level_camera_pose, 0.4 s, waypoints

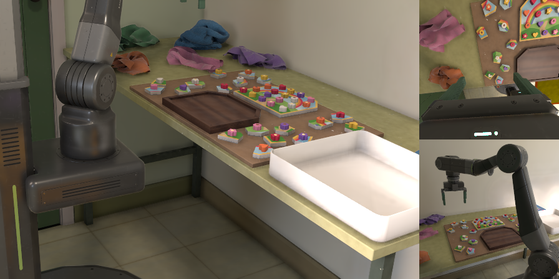R -40 351 1997, 0 100 0, 50 0 -87, 110. Base. Camera 632, 2 38 92, 100 -4 0
R490588749500600500550500413110 B500500500

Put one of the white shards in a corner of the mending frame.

B504486531
